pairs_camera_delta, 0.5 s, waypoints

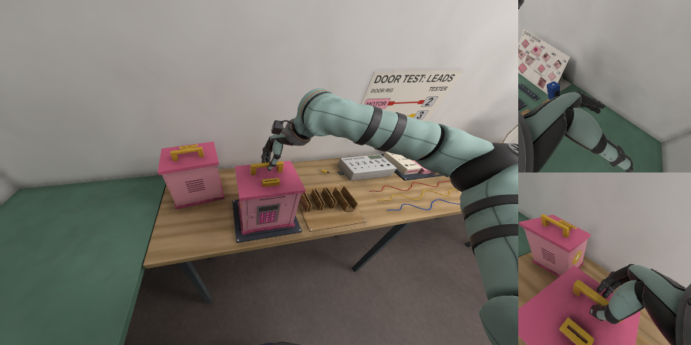R 26 -26 491, -34 83 45, -25 -53 81, 22, tips 12 22 104, 20 56 105, 5 57 105. L -485 3 151, -60 -6 80, 56 -75 36, 81, tips 13 10 103, 18 -89 104, 3 -89 105. Base. Head -10 32. Camera 528, 3 -75 -67

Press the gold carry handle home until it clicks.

R: position x=+0 y=-12 z=-11 rotation rx=-0.4 ry=+0.0 rz=+0.0 thumb thumb_x=+0 thumb_y=+0 thumb_z=+0 index index_x=+0 index_y=+0 index_z=+0 middle middle_x=+0 middle_y=+0 middle_z=+0 | L: position x=-1 y=+0 z=+0 rotation rx=+0.1 ry=+0.0 rz=+0.0 | base forward=+0 left=+0 turn_left=+0.0
